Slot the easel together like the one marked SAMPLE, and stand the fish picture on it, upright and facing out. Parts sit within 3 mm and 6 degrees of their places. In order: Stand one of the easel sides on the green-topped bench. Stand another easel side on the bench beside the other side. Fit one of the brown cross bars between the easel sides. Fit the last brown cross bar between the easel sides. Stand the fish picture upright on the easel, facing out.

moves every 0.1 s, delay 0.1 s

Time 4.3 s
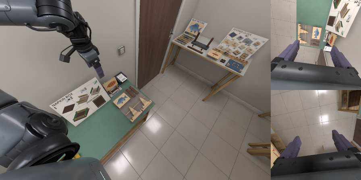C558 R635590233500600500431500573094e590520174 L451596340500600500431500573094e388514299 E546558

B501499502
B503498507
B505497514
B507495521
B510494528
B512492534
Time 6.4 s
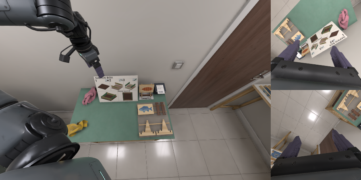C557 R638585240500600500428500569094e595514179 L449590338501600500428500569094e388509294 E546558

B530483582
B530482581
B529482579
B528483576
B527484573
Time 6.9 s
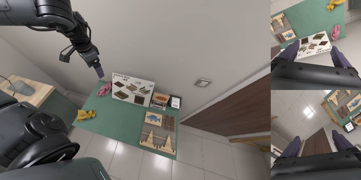C559 R637588238500600500427500569094e595518176 L448594334501600500427501569094e387512290 E546558

B526485570
B525485567
B523486563
B521487558
B519488553
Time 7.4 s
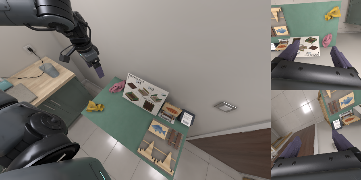C559 R634588238500600500428500570094e591518177 L447594337501600500428501570094e385513294 E546558

B518489548
B515490542
B513491536
B511493530
B509495524
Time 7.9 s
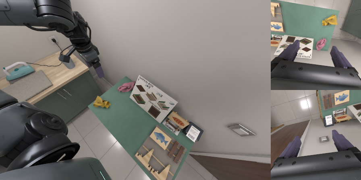C559 R637587235500600500430500571094e593517175 L451593338500600500430500571094e389512296 E546558

B506496517
B503497510
hold
hold
hold
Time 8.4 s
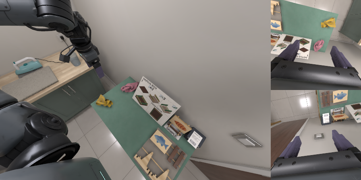C558 R634587233500600500430500572094e589517174 L449593337500600500430500572094e386511296 E546558

hold
E498500
E482504
E453511
E419518
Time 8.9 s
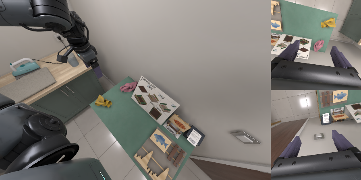C559 R634587236500600500429500570094e590517175 L447593336500600500429500570094e385511294 E543559

E392524
E378527
E381527
E400523
E434515
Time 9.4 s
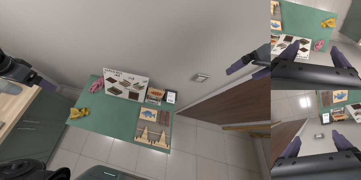C566 R613585308500600500402500522094e609515234 L401591295500600500402500522094e372510226 E510567

hold
hold
hold
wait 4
R500501500
R499503500500499500500
